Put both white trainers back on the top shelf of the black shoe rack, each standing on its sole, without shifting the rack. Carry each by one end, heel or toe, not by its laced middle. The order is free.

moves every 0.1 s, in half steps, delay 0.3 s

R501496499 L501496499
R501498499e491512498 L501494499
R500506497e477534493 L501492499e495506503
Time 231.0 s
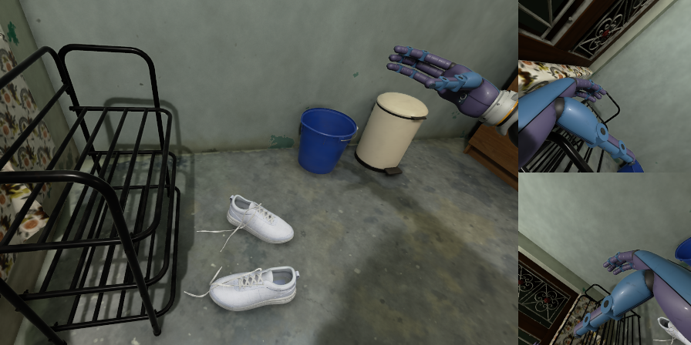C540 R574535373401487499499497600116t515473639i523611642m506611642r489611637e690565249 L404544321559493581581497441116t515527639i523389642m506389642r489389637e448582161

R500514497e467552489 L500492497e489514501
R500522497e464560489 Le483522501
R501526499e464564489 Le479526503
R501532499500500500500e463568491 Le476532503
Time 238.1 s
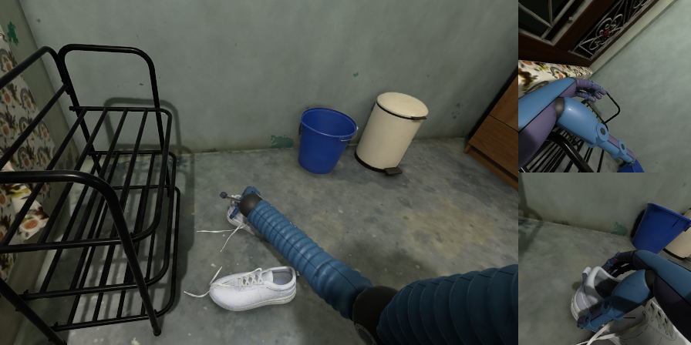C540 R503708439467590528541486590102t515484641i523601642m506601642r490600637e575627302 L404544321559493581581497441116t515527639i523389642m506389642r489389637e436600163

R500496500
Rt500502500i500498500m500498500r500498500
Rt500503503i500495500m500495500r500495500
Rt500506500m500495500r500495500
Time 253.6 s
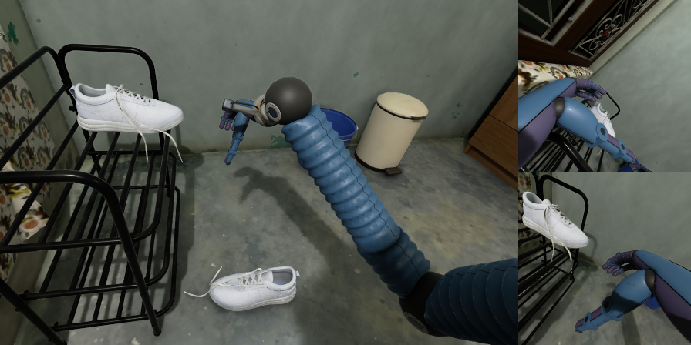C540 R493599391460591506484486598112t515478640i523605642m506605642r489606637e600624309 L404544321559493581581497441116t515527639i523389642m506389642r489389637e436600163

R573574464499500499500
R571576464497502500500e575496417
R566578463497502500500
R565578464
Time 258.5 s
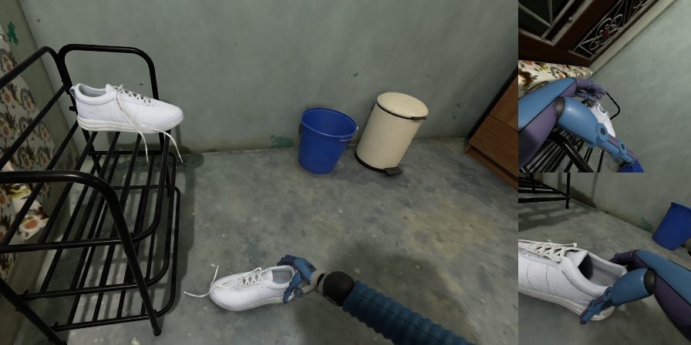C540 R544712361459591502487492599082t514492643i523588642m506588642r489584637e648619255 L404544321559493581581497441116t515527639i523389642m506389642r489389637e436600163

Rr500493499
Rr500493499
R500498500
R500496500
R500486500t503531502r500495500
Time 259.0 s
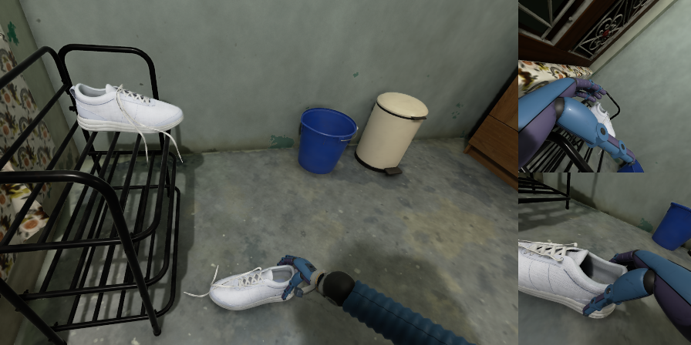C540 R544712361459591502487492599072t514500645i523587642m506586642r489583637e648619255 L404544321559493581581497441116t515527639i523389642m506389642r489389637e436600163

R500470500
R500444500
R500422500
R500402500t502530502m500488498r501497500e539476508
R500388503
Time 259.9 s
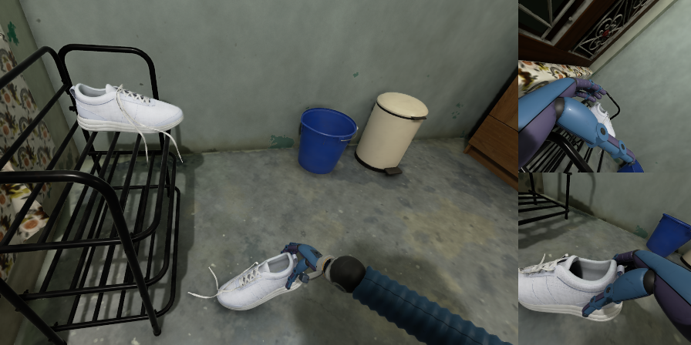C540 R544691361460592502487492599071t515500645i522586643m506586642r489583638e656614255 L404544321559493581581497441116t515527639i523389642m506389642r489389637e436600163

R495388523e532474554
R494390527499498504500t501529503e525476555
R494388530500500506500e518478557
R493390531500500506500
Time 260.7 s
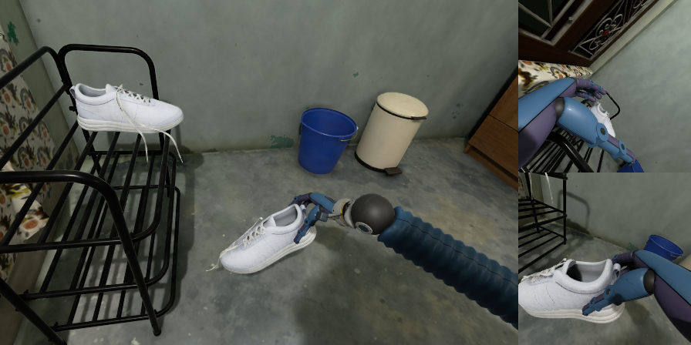C540 R542644371456590501486493599068t515502646i522584643m506584642r489582637e668604273 L404544321559493581581497441116t515527639i523389642m506389642r489389637e436601163

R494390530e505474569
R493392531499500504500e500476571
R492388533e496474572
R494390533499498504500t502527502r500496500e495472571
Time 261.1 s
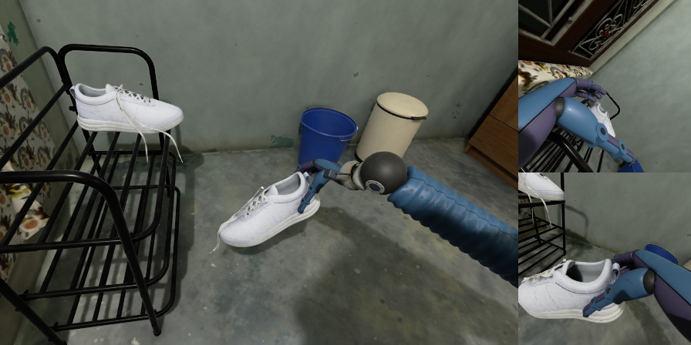C540 R541621378454589500485493599069t513500645i523585643m506584642r490583637e670599287 L404544321559493581581497441116t515527639i523389642m506389642r489389637e436600163

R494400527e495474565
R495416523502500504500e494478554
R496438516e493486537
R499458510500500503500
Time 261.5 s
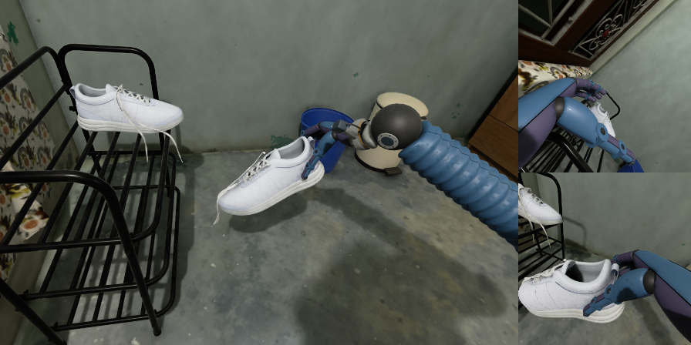C540 R539599385452588499485493599068t513501646i523585643m506584642r489582637e670593303 L404544321559493581581497441116t515527639i523389642m506389642r489389637e436600163

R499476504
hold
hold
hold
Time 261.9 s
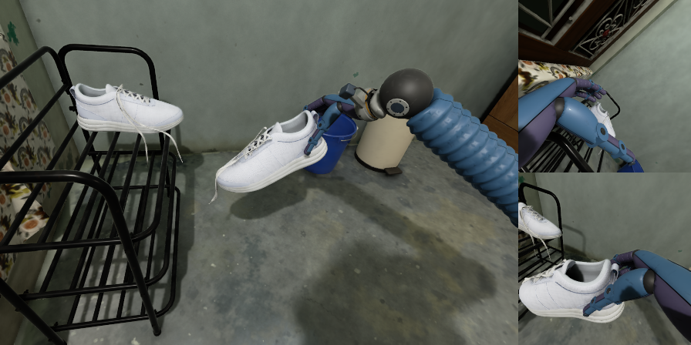C540 R538585389451587499485493599068t513501646i523585643m506584642r489582637e669589312 L404544321559493581581497441116t515527639i523389642m506389642r489389637e436600163

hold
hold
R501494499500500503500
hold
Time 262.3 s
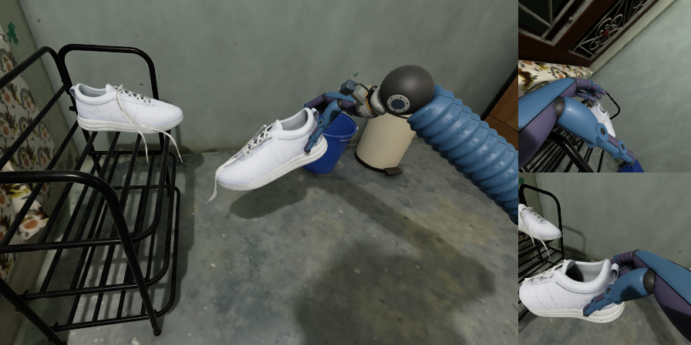C540 R538585389451587499485493599068t513501646i523585643m506584642r489582637e669589312 L404544321559493581581497441116t515527639i523389642m506389642r489389637e436600163

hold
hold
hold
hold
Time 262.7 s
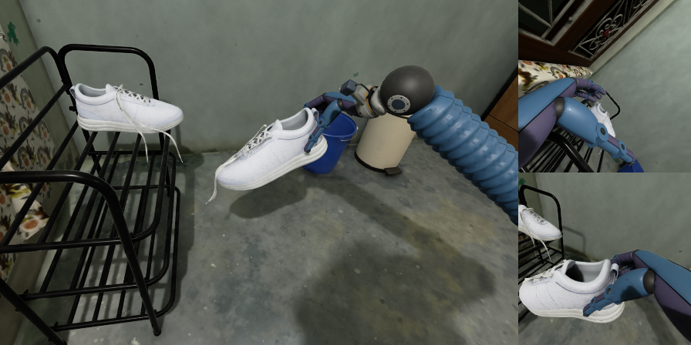C540 R538585389450587499485493599068t513501646i523585643m506584642r489582637e669589312 L404544321559493581581497441116t515527639i523389642m506389642r489389637e436600163

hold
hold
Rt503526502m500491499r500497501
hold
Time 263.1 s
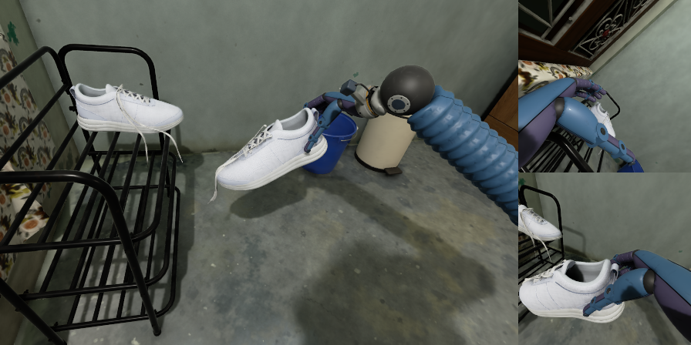C540 R538585389450587499485493599068t513501646i523585643m506584642r489582637e669589312 L404544321559493581581497441116t515527639i523389642m506389642r489389637e436600163

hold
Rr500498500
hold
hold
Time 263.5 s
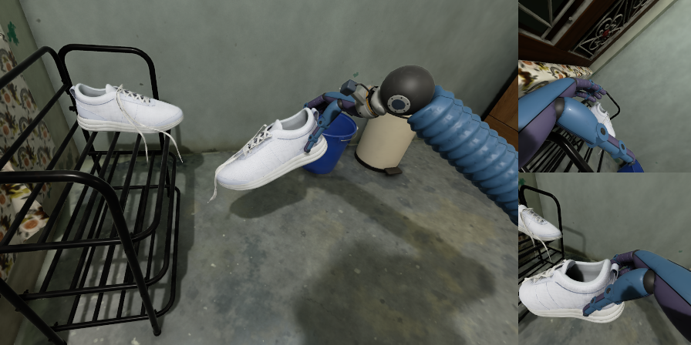C540 R538585389450587499485493599068t514501646i523585643m506584642r489582638e669589312 L404544321559493581581497441116t515527639i523389642m506389642r489389637e436600163

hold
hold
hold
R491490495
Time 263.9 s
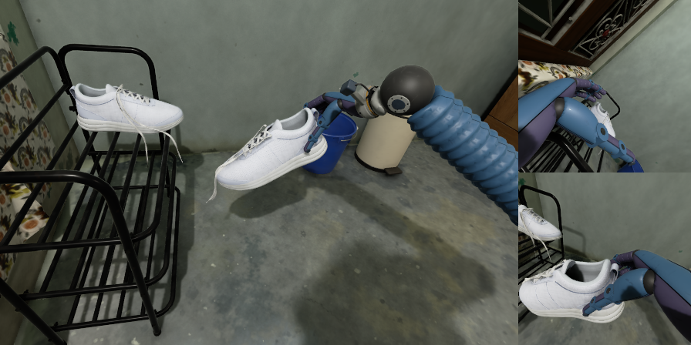C540 R538585389450587499485493599068t514501646i523585643m506584643r489582638e669589312 L404544321559493581581497441116t515527639i523389642m506389642r489389637e436600163

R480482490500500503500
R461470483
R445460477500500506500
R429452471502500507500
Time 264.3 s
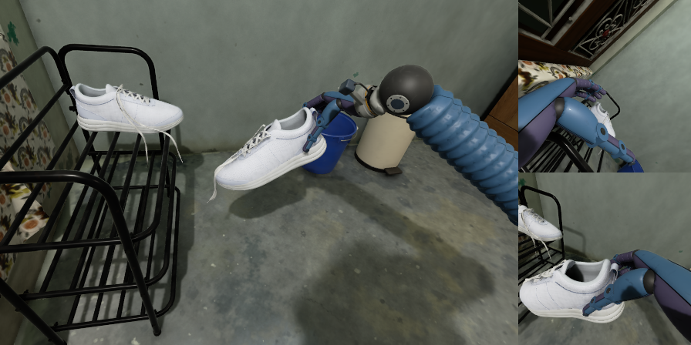C540 R537585388450587499485493599068t514501646i523585643m506584643r489582638e668589312 L404544321559493581581497441116t515527639i523389642m506389642r489389637e436600163

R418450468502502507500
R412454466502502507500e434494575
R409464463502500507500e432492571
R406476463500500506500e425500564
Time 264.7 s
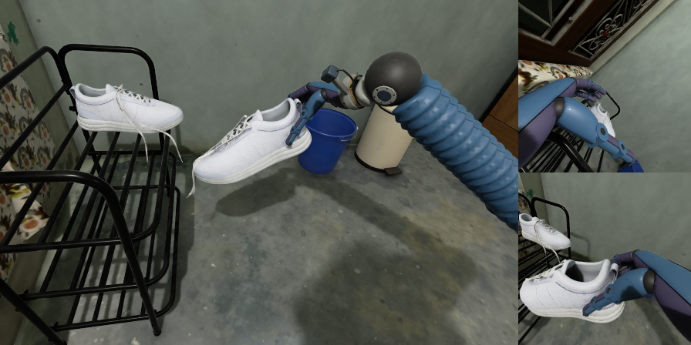C540 R521576383447585500486491599068t514501646i523585643m506584643r489582638e658590325 L404544321559493581581497441116t515527639i523389642m506389642r489389637e436600163

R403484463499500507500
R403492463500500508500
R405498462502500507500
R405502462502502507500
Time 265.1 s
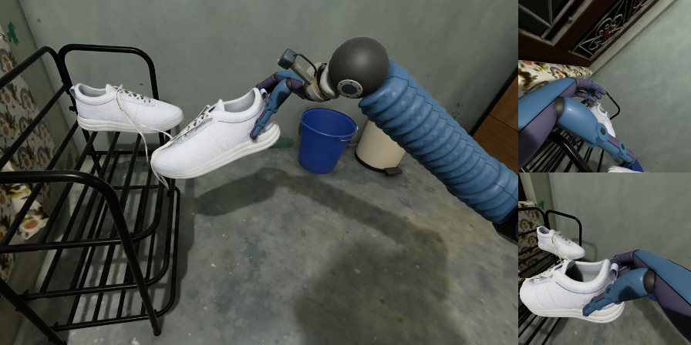C540 R503572376445583501487490599068t514501646i523585643m506584643r489582638e646589337 L404544321559493581581497441116t515527639i523389642m506389642r489389637e436600163

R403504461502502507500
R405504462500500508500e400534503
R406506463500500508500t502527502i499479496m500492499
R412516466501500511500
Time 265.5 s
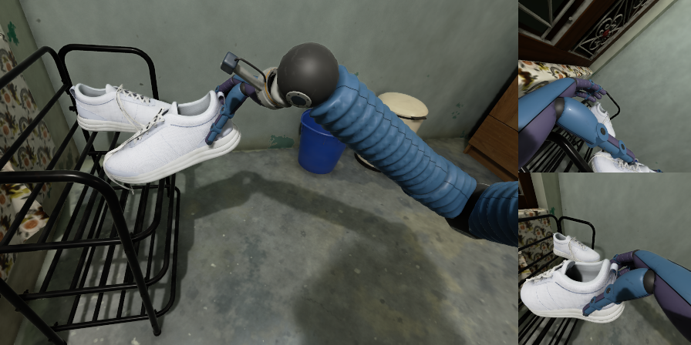C540 R482573369442581503489489599068t514501646i523585643m506584643r489582638e626593345 L404544321559493581581497441116t515527639i523389642m506389642r489389637e436600163

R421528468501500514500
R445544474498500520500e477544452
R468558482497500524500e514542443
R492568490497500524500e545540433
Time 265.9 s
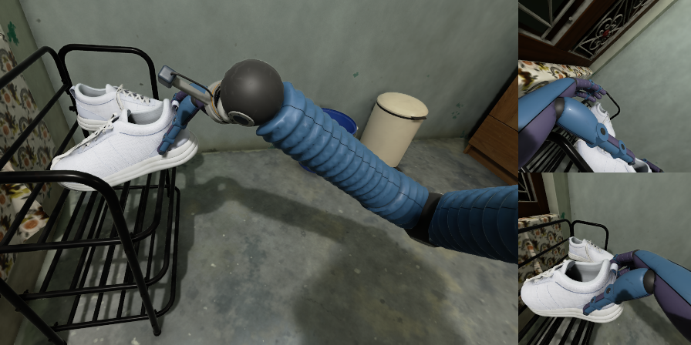C540 R462576361437578503489487599067t514503646i523585643m506585643r489582638e605601344 L404544321559493581581497441116t515527639i523389642m506389642r489389637e436600163

R508568497497500524500e558536431
R516556501497500521500e555526439
R516546501497500519500e543520450
R510528501498502514500e527514462
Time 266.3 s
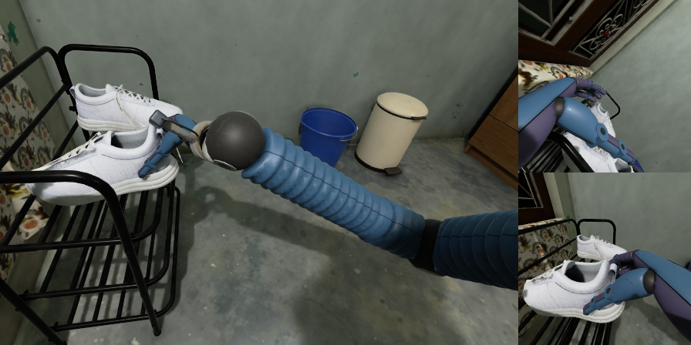C540 R455591358425566501491488599067t514503646i523585643m506585643r489582638e609612329 L404544321559493581581497441116t515527639i523389642m506389642r489389637e436600163

R506520500e514510472
R503510500500500506500e506506481 L500496497
R503506500
R501500499500500503500
